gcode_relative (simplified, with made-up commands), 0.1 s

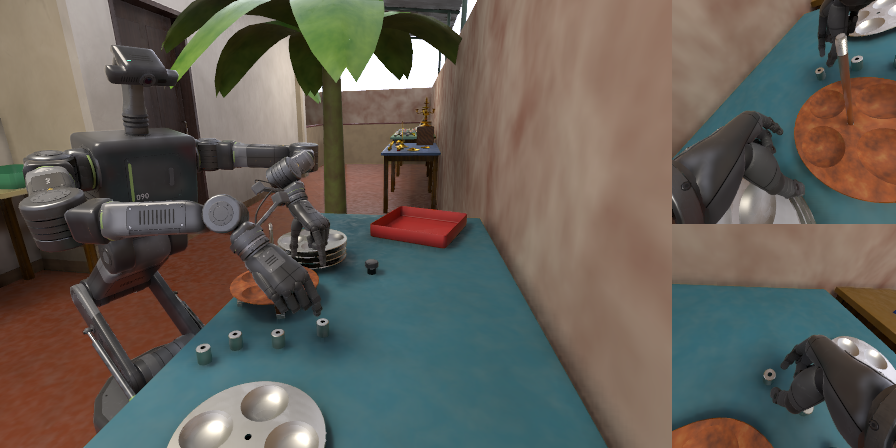R 747 -74 66, 10 38 -92, 97 -24 1, 18, tips 15 24 124, 16 72 125, 6 43 67, -10 41 59, -22 40 54. L 595 106 68, 0 -10 -99, -100 4 0, 57, tips 15 2 125, 15 -95 126, 6 -44 74, -10 -40 66, -21 -39 59. Base. Camera 1149 -514 407, -57 76 -30, 81 59 -3

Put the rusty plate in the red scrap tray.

T1 G91 G1 X-9.3 Y-3.5 Z4.3 A-1.1 B0.2 C1.0 S26.3
T1 M100 (thumb) -0.1 -6.3 0.0
T1 M100 (index) 0.0 6.4 0.0
T1 M100 (middle) 0.0 0.1 1.9
T2 G91 G1 X0.0 Y0.0 Z0.0 A0.0 B0.0 C0.0 S56.3
